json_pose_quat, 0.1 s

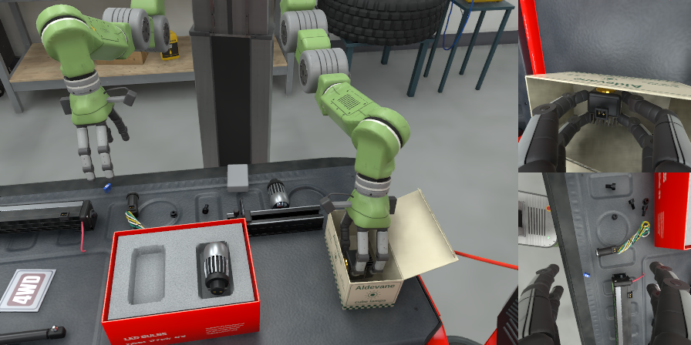R 615 -143 144, 7 10 -99, 98 16 9, 126, tips 18 -74 147, 18 74 147, -18 74 147, -18 -74 147. L 744 381 38, 30 0 -95, -93 -21 -30, 43, tips 18 30 146, 18 -29 146, -18 -25 146, -18 25 146. Camera 1256 239 686, -75 -8 -65, -11 99 1
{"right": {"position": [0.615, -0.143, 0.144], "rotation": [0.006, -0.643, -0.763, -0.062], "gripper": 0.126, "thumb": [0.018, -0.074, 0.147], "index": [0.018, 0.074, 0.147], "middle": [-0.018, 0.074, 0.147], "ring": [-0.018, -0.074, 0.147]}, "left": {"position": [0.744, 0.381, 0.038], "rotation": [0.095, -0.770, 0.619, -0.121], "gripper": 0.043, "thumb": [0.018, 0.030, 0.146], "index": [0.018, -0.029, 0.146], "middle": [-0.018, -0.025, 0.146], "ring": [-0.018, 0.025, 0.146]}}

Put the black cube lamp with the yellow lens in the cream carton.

{"right": {"rotation": [0.006, -0.643, -0.763, -0.063]}, "left": {"position": [0.744, 0.381, 0.036], "rotation": [0.095, -0.770, 0.620, -0.121], "gripper": 0.032, "thumb": [0.018, 0.031, 0.146], "index": [0.018, -0.029, 0.147], "middle": [-0.018, -0.025, 0.147], "ring": [-0.018, 0.026, 0.146]}}
